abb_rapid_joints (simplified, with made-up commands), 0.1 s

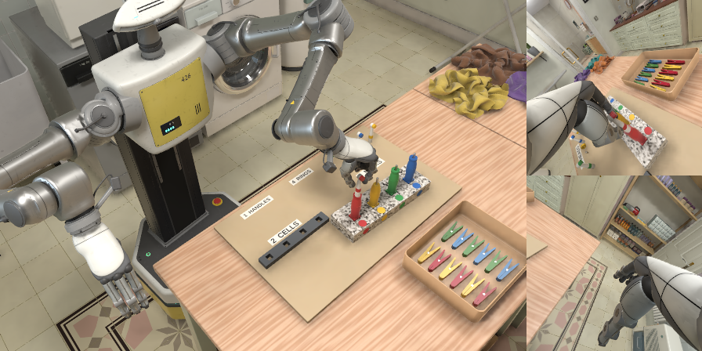R joints 47 96 -19 101 -95 82 -148, 553 -454 249, 0 0 -100, 98 -17 0, 104, tips 9 -10 133, 25 112 135, 7 113 135, -11 113 131. L joints 113 40 -100 96 87 -99 134, 696 119 187, 2 4 -100, -49 -87 -5, 7, tips 16 -35 134, 17 -68 135, 7 -48 69, -11 -46 62. Torso joints 620. Base. Camera 1128 -572 1076, -51 45 -73, 70 71 -6
T_ROB_R: MoveAbsJ [47.1,95.6,-19.2,100.5,-95.2,81.8,-148.4], v10, fine, tool0;
T_ROB_R: g_MoveTo 103.7;
T_ROB_R: Set_thumb [8.8,-10.0,133.1];
T_ROB_R: Set_index [24.9,112.3,134.9];
T_ROB_R: Set_middle [6.5,112.7,135.3];
T_ROB_R: Set_ring [-11.4,113.1,131.3];
T_ROB_L: MoveAbsJ [112.5,40.0,-99.5,96.3,87.1,-98.5,133.8], v10, fine, tool0;
T_ROB_L: g_MoveTo 7.3;
T_ROB_L: Set_thumb [16.0,-34.5,133.7];
T_ROB_L: Set_index [16.8,-68.2,135.5];
T_ROB_L: Set_middle [6.8,-47.9,69.2];
T_ROB_L: Set_ring [-10.7,-46.0,62.0];
Set_torso [619.6];
Set_base [0.0,0.0,0.0];

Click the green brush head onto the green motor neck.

T_ROB_R: MoveAbsJ [47.0,95.6,-19.2,100.6,-95.2,81.7,-148.4], v10, fine, tool0;
T_ROB_L: MoveAbsJ [112.7,39.9,-99.4,95.8,87.5,-98.9,133.8], v20, fine, tool0;
T_ROB_L: g_MoveTo 15.1;
T_ROB_L: Set_thumb [15.0,-28.1,134.2];
T_ROB_L: Set_index [16.1,-73.3,135.5];
T_ROB_L: Set_middle [6.8,-47.0,76.7];
T_ROB_L: Set_ring [-10.8,-45.0,68.1];
Set_base [-0.1,0.0,0.0];
